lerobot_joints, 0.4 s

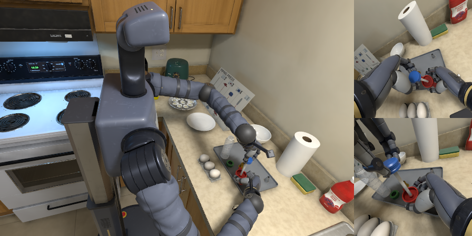R joints 25 34 -43 90 80 -32 23, 544 -51 960, -12 82 -56, 99 15 0, 31, tips 16 15 125, 16 77 125, 6 45 63, -10 43 56, -22 42 51. L joints 80 4 -88 89 45 -103 106, 541 -48 1079, 0 0 -100, -90 -44 0, 32, tips 15 -24 124, 24 -70 125, 6 -72 125, -10 -40 61, -21 -40 55. Torso joints 830. Base. Camera 50 -524 1719, 21 77 -61, 98 -20 9
{"right_j1.pos": 24.9, "right_j2.pos": 33.7, "right_j3.pos": -42.5, "right_j4.pos": 89.8, "right_j5.pos": 80.2, "right_j6.pos": -32.4, "right_j7.pos": 23.2, "right_grip.pos": 32, "right_thumb_x.pos": 16.0, "right_thumb_y.pos": 15.1, "right_thumb_z.pos": 124.5, "right_index_x.pos": 15.9, "right_index_y.pos": 77.1, "right_index_z.pos": 125.3, "right_middle_x.pos": 6.1, "right_middle_y.pos": 44.6, "right_middle_z.pos": 62.9, "right_ring_x.pos": -10.4, "right_ring_y.pos": 42.9, "right_ring_z.pos": 55.7, "right_little_x.pos": -22.0, "right_little_y.pos": 41.8, "right_little_z.pos": 50.7, "left_j1.pos": 79.7, "left_j2.pos": 3.9, "left_j3.pos": -88.0, "left_j4.pos": 89.2, "left_j5.pos": 44.7, "left_j6.pos": -103.4, "left_j7.pos": 106.5, "left_grip.pos": 33, "left_thumb_x.pos": 15.3, "left_thumb_y.pos": -24.2, "left_thumb_z.pos": 123.8, "left_index_x.pos": 24.1, "left_index_y.pos": -70.1, "left_index_z.pos": 124.8, "left_middle_x.pos": 6.1, "left_middle_y.pos": -71.5, "left_middle_z.pos": 124.6, "left_ring_x.pos": -9.5, "left_ring_y.pos": -40.1, "left_ring_z.pos": 60.9, "left_little_x.pos": -21.1, "left_little_y.pos": -40.1, "left_little_z.pos": 55.1, "t1.pos": 830.0, "forward.pos": 0.0, "left.pos": 0.0, "turn_left.pos": 0.0}

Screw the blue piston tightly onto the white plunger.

{"right_j1.pos": 25.0, "right_j2.pos": 33.6, "right_j3.pos": -42.6, "right_j4.pos": 89.5, "right_j5.pos": 80.2, "right_j6.pos": -32.5, "right_j7.pos": 23.1, "right_grip.pos": 17, "right_thumb_x.pos": 15.5, "right_thumb_y.pos": 37.0, "right_thumb_z.pos": 120.5, "right_index_x.pos": 17.0, "right_index_y.pos": 55.6, "right_index_z.pos": 120.4, "right_middle_x.pos": 6.1, "right_middle_y.pos": 44.6, "right_middle_z.pos": 62.9, "right_ring_x.pos": -10.6, "right_ring_y.pos": 43.2, "right_ring_z.pos": 55.3, "right_little_x.pos": -21.4, "right_little_y.pos": 41.0, "right_little_z.pos": 51.3, "left_j1.pos": 81.2, "left_j2.pos": 16.0, "left_j3.pos": -90.0, "left_j4.pos": 99.2, "left_j5.pos": 46.0, "left_j6.pos": -77.5, "left_j7.pos": 75.0, "left_grip.pos": 18, "left_thumb_x.pos": 16.2, "left_thumb_y.pos": -41.2, "left_thumb_z.pos": 119.6, "left_index_x.pos": 22.9, "left_index_y.pos": -60.9, "left_index_z.pos": 122.9, "left_middle_x.pos": 6.0, "left_middle_y.pos": -61.5, "left_middle_z.pos": 121.6, "left_ring_x.pos": -9.5, "left_ring_y.pos": -41.1, "left_ring_z.pos": 57.3, "left_little_x.pos": -21.2, "left_little_y.pos": -41.1, "left_little_z.pos": 52.5, "t1.pos": 829.1, "forward.pos": 0.2, "left.pos": 0.0, "turn_left.pos": 0.0}
